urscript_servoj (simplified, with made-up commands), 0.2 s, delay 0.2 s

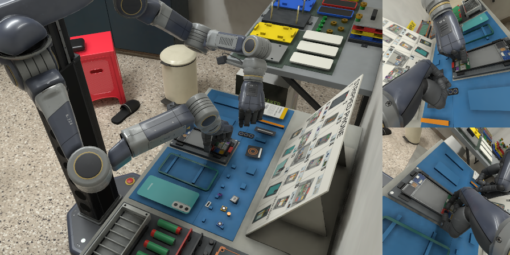R joints 23 62 -81 82 78 -70 -37, 459 12 21, 0 -13 -99, 0 99 -13, 3, tips 18 33 106, 19 58 108, 6 45 62, -10 43 56, -22 42 51. L joints 42 52 -63 81 78 -79 -44, 512 123 49, -6 -8 -99, -35 94 -5, 0, tips 21 -44 80, 17 -48 124, 6 -43 74, -10 -40 66, -22 -39 60. Torso joints 586. Base. Camera 798 -706 834, -36 64 -67, 89 46 -5
right: servoj([0.3987, 1.0839, -1.4098, 1.4268, 1.3640, -1.2161, -0.6465])
right: rq_move(246)
right: set_thumb([0.018, 0.033, 0.106])
right: set_index([0.019, 0.058, 0.108])
right: set_middle([0.006, 0.045, 0.062])
right: set_ring([-0.010, 0.043, 0.056])
right: set_little([-0.022, 0.042, 0.051])
left: servoj([0.7302, 0.8990, -1.0933, 1.4084, 1.3538, -1.3840, -0.7670])
left: rq_move(255)
left: set_thumb([0.021, -0.044, 0.080])
left: set_index([0.017, -0.048, 0.124])
left: set_middle([0.006, -0.043, 0.074])
left: set_ring([-0.010, -0.040, 0.066])
left: set_little([-0.022, -0.039, 0.060])
set_torso([0.586])
set_base([0.000, 0.000, 0.0000])

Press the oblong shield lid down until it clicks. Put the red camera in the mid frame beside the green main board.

right: servoj([0.3970, 1.0757, -1.4128, 1.4312, 1.3295, -1.1977, -0.5801])
right: rq_move(255)
right: set_thumb([0.018, 0.038, 0.104])
right: set_index([0.019, 0.054, 0.106])
right: set_middle([0.007, 0.045, 0.062])
left: set_index([0.017, -0.047, 0.125])
set_base([0.000, 0.000, -0.0002])
